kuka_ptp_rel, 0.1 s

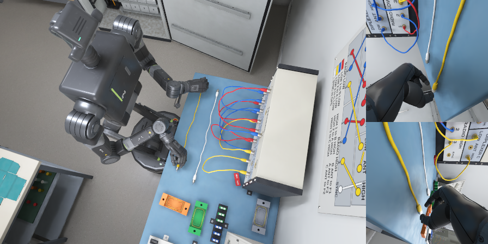R joints -7 11 -37 118 -57 -93 12, 324 -225 28, 3 -77 -64, 100 0 5, 10, tips 15 29 124, 15 65 125, 6 44 74, -10 40 66, -22 39 59. L joints -10 13 -32 121 -54 -89 11, 324 255 28, 3 77 -64, -100 0 -5, 10, tips 15 -29 124, 15 -65 126, 7 -44 74, -10 -40 66, -22 -39 59. Torso joints 387. Base. Camera 529 -346 1150, -21 29 -93, 95 29 -12

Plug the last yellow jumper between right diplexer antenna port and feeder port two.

R: PTP_REL {A1 0.04, A2 0.35, A3 -0.26, A4 -0.71, A5 0.18, A6 0.19, A7 0.95}
R: GRIP(10.0)
L: PTP_REL {A1 -0.19, A2 0.07, A3 0.03, A4 -0.71, A5 -0.08, A6 0.54, A7 0.73}
L: GRIP(10.0)
